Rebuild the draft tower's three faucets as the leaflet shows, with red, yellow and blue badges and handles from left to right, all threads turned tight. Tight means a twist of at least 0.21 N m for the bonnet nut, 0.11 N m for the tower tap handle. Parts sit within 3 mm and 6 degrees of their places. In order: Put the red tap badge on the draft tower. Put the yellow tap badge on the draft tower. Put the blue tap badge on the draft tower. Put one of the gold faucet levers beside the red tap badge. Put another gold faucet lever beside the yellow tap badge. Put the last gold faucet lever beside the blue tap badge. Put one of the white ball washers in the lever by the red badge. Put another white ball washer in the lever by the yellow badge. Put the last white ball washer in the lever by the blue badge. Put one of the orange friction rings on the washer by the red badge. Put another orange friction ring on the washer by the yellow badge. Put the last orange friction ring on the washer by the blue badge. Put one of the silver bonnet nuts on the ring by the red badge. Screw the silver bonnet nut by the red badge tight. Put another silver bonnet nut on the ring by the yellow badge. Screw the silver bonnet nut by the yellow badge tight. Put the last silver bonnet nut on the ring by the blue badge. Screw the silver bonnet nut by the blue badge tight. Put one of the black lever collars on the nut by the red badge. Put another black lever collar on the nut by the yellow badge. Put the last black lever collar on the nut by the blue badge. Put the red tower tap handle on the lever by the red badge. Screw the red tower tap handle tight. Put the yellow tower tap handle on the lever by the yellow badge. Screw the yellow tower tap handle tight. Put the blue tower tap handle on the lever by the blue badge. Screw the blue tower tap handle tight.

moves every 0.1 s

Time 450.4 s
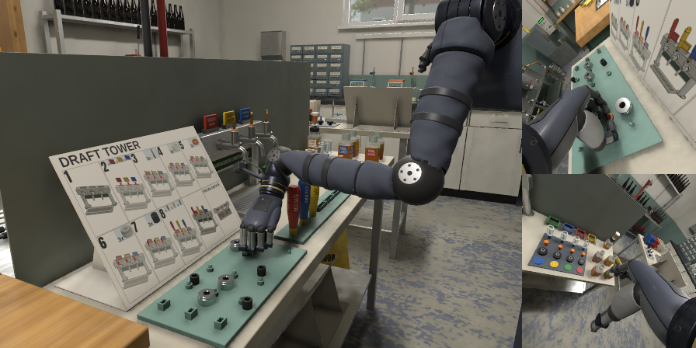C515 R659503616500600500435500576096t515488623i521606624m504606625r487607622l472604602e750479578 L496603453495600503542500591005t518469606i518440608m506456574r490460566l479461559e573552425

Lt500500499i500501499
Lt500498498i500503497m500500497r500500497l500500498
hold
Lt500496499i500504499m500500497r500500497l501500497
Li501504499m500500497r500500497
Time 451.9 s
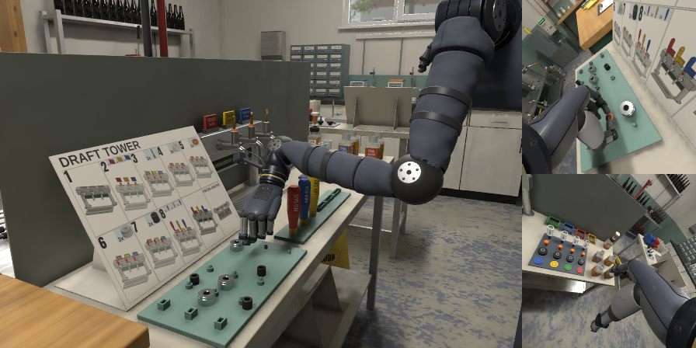C515 R659503616500600500435500576096t515488623i521606624m504606625r487607622l472604602e750479578 L496595454495600503542500591005t518468607i518440608m506455564r490459558l478458552e572551424

L501469519
L502465527
L502468529
L501475526500500500500e494504527
L501479523e511514548
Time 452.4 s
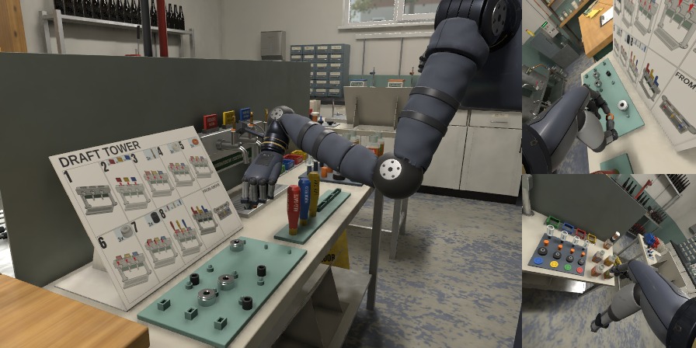C515 R659503616500600500435500576096t515488623i521606624m504606625r487607622l472604602e750479578 L496580467494600503542500591005t518468607i518440608m506455564r490458557l478458552e567552434

L502477526e520517567
L504472534e518510578
L504468541499501500500e512499577
L504467545499502500500e508491569
L503468545499505501500e504487556
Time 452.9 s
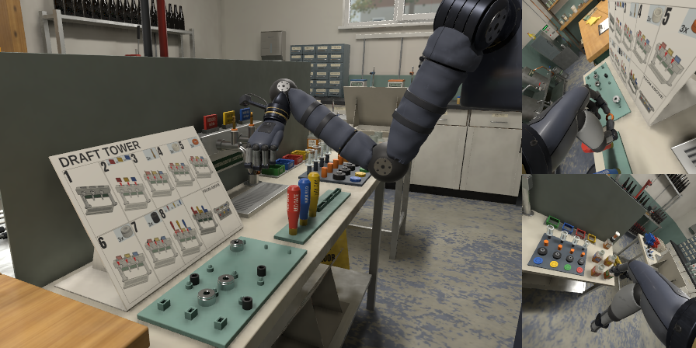C515 R659503616500600500435500576096t515488623i521606624m504606625r487607622l472604602e750479578 L498565485495600503543500590005t518468607i518440608m506455564r490458557l478458552e574554471

L503469545499512500500e500487540
L503470545500518500500e497488526
L503471546500523500500e495490518
L503472547500527500500
L503473547500529500500
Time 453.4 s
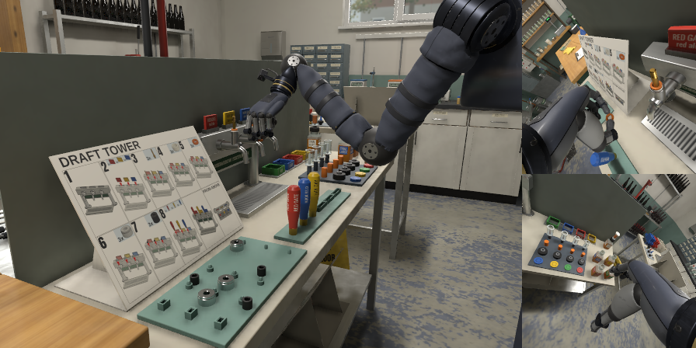C515 R659503616500600500435500576096t515488623i521606624m504606625r487607622l472604602e750479578 L500549509496600503571501570005t518468607i518440608m506455564r490458557l478458552e572548486

L503475546501530500500
L503477545501531500500
L503478545501532500500
L503480546501531500500
L503481548501531500500e489486512
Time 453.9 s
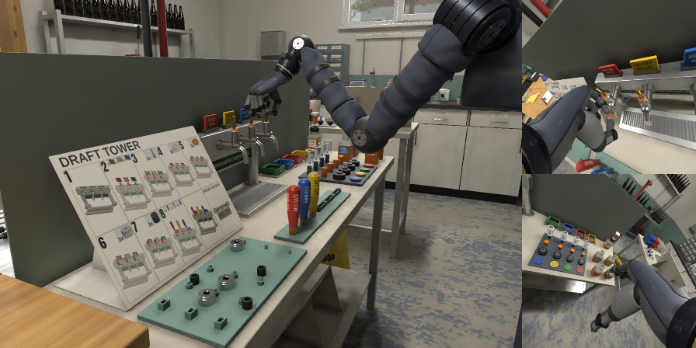C515 R659503616500600500435500576096t515488623i521606624m504606625r487607622l472604602e750479578 L502536537499600506599500515005t518468607i518440608m506455564r490458557l478458552e568542493

L504482550501531500500e485484510
L503485551501530500500e486483512
L503489553501528500500e489481515
L504494553501524500500e485481510
L504499549501520500500e478481502
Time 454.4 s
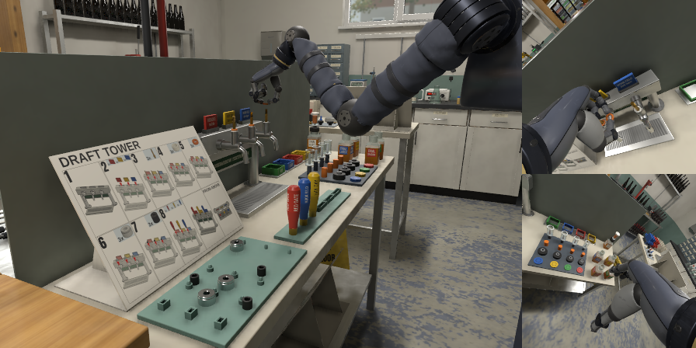C515 R659503616500600500435500576096t515488623i521606624m504606625r487607622l472604602e750479578 L504530562501600505595500468005t518468607i518440608m506455564r490458557l478458552e561532500

L502505540501514499500e478483498
L501508528501507499500e484488498
L501507516e491494498
L500504507
L500501502501500500500
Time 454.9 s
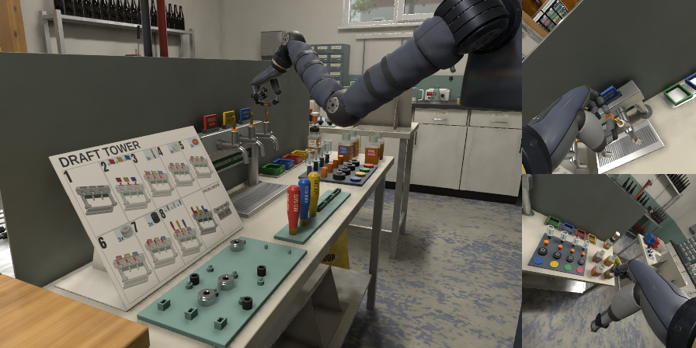C515 R659503616500600500435500576096t515488623i521606624m504606625r487607622l472604602e750479578 L505532576502600505590500456005t518468607i518440608m506455564r490458557l478458552e554526500

hold
hold
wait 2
L499500499
hold
hold
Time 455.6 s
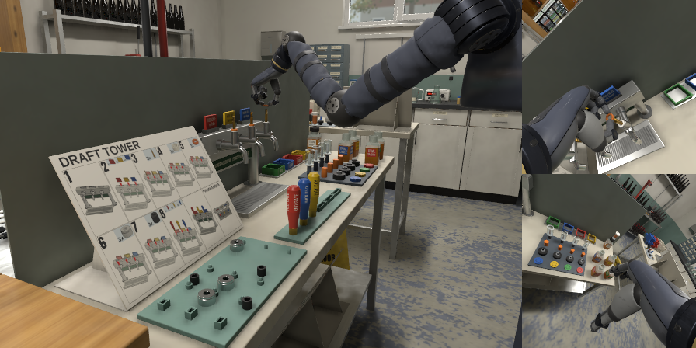C515 R659503616500600500435500576096t515488623i521606624m504606625r487607622l472604602e750479578 L505533575502600505590500456005t518468607i518440608m506455564r490458557l478458552e554526499

hold
L500504499501500498500
L501508499501500497500e496501494
L501508500501500497500e494500493
L500508500e494501493
L500511500e494502491
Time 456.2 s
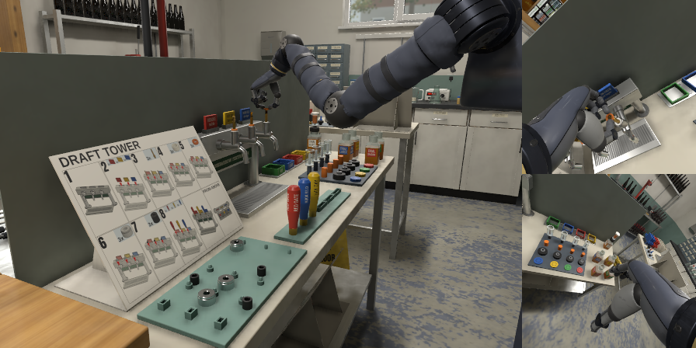C515 R659503616500600500435500576096t515488623i521606624m504606625r487607622l472604602e750479578 L505536576506600507590497456005t518468607i518440608m506455564r490458557l478458552e552527497

L500515499e493503488
L500518499e492503488
L500518500e492502488
L500513500e494500491
L499508500i500503499e495500494
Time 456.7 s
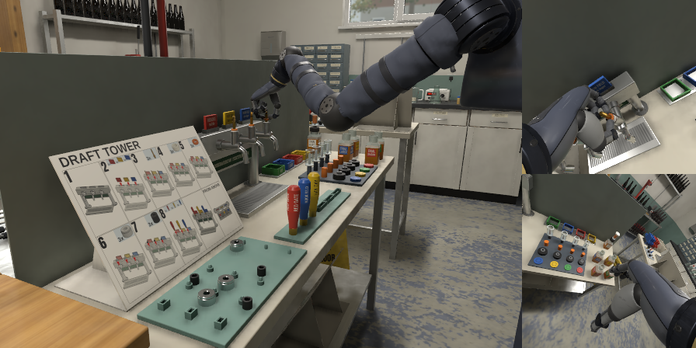C515 R659503616500600500435500576096t515488623i521606624m504606625r487607622l472604602e750479578 L505544575506600506590497456005t518468607i518440608m506455564r490458557l478458552e548528491

L500504500t500499500i500501500e497500497
Lt500501500i500499500
Lt500503501i500498500
Lt500504501i500496500
Lt500505501i500495500
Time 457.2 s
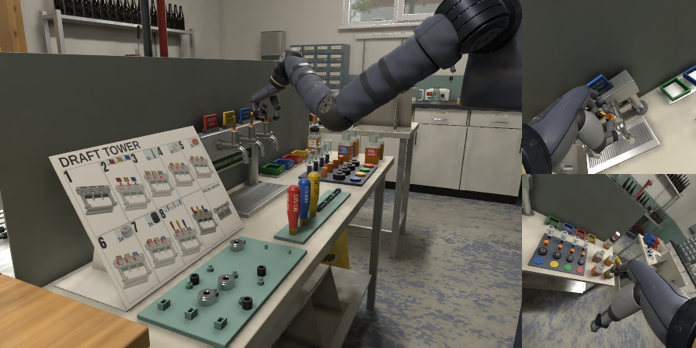C515 R659503616500600500435500576096t515488623i521606624m504606625r487607622l472604602e750479578 L505545575506600507590497456009t518470607i518438608m506455564r490458557l478458552e547528490

Lt499503499i499495499m500501505r500500502l500501503
Lm500501507r500503504
Lt500500499m500501507r500502506l501502505
Li500499500m500500505r500500504
Lr500499503l501501503
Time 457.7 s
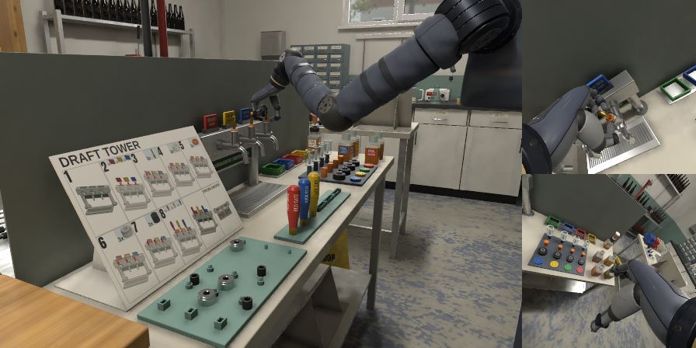C515 R659503616500600500435500576096t515488623i521606624m504606625r487607622l472604602e750479578 L505545575506600507590497456014t517473606i517433607m506457573r490460563l479461557e547528490

Lr500500502l500500502
Lr500500502
Ll500500501
hold
L500499499
L500493499
L500485500
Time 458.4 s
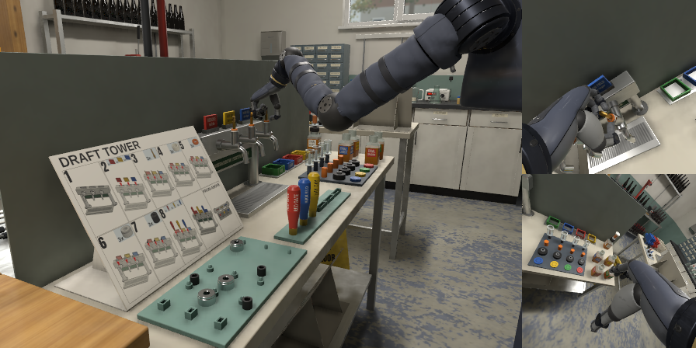C515 R659503616500600500435500576096t515488623i521606624m504606625r487607622l472604602e750479578 L505544575506600507590497456014t517473606i517433607m506456574r490459566l479461560e547528490

L500480500
L501479499
L506480497
L513480494
L522480489
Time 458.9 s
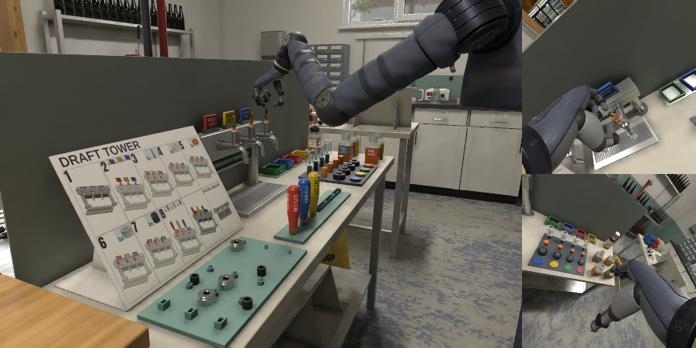C515 R659503616500600500435500576096t515488623i521606624m504606625r487607622l472604602e750479578 L509532574506600507590498456014t517473606i517433607m506456574r490459566l479461560e546525492

L528480486
L525484487
L518488491
L509494495
hold
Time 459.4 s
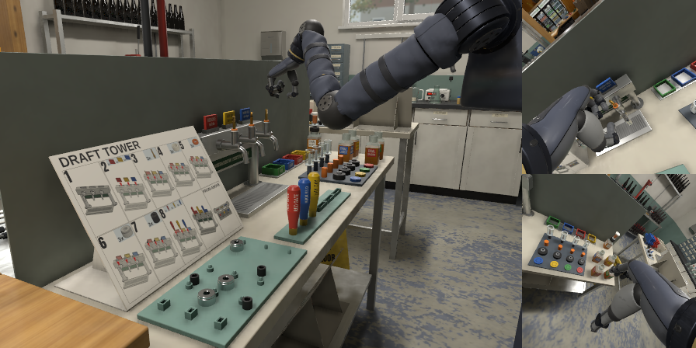C515 R659503616500600500435500576096t515488623i521606624m504606625r487607622l472604602e750479578 L519526569506600507590498456014t517473606i517433607m506456574r490459566l479461560e547527491

hold
hold
hold
Lt500503504i500496506m499500504
Lt500512513i500484515m499498521
Lt500525517i502472516m499477542
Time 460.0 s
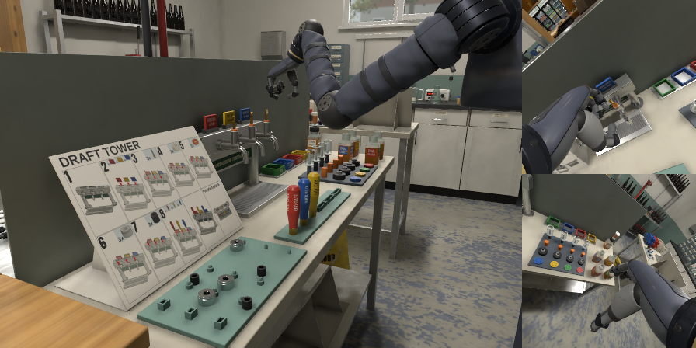C515 R659503616500600500435500576096t515488623i521606624m504606625r487607622l472604602e750479578 L518526569506600507590497456021t517478612i517426616m506457582r490459566l479461560e547526491

Lt499532512i503472509m500445544
Lt499524503i506481501m501448526
Lt498512499i505492499m501463507
Lt498505498i503496499m501484499
Lm500493500
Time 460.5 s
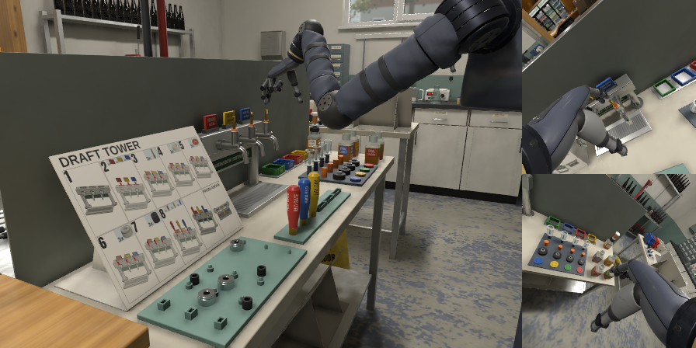C515 R659503616500600500435500576096t515488623i521606624m504606625r487607622l472604602e750479578 L518526569506600507590497456096t515510624i523395624m506396625r490459566l479461560e547526491

hold
Lt500501500m500499500
hold
hold
hold
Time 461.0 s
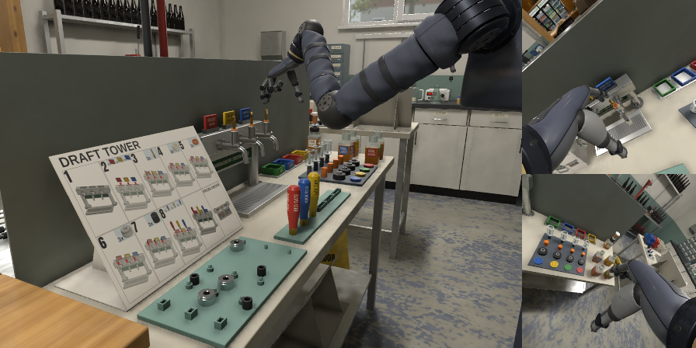C515 R659503616500600500435500576096t515488623i521606624m504606625r487607622l472604602e750479578 L518526569506600507590497456096t515512623i523394624m506394625r490459566l479461560e547526491

hold
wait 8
L498496492t500490501i500510501m500506500
L496493483t500484501i500516501m500512500
L492492471t500486501i500514501m500512500
L489493460499500500500t500488500i500513500m500512500
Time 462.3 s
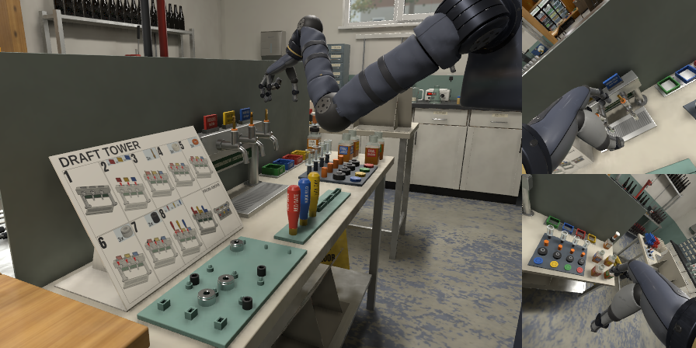C515 R659503616500600500435500576096t515488623i521606624m504606625r487607622l472604602e750479578 L517524562506600507590497456076t515498624i523409625m506405625r490459566l479461560e545528487

L486497453499500501500t500487500i500512500m500512500
L485503450t500487500i500511500m500512500
L485509449t500496500i500505500m500512500
L486512449499500500500t500497500i500504500m500505500e496511453
L486515450t500498500m500505500
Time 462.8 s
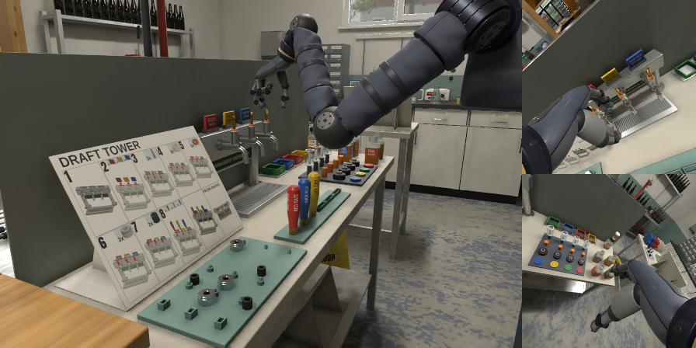C515 R659503616500600500435500576096t515488623i521606624m504606625r487607622l472604602e750479578 L509526536505600506590498456048t515485625i523422625m506422625r490459566l479461560e541534466

L486517451498500501500t500497500
L486520452t500496500i500503500m500503500
L487521452t500499500i500501500m500501500
L487523453499500501500
L487524454
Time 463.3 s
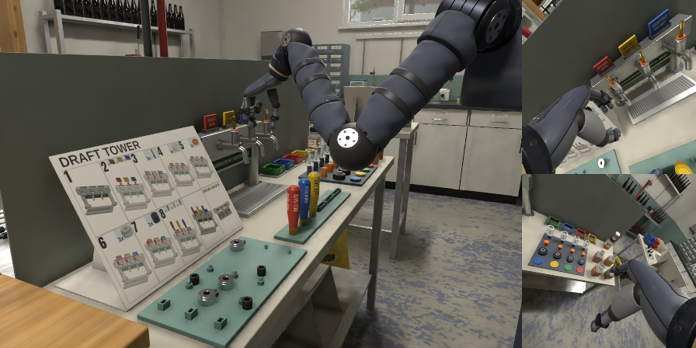C515 R659503616500600500435500576096t515488623i521606624m504606625r487607622l472604602e750479578 L502537510503600504590499456042t515482625i523425625m506425625r490459566l479461560e546539440

L487526455499500501500
L487527455498500501500
L488529456
L488530457
L489532458499500501500
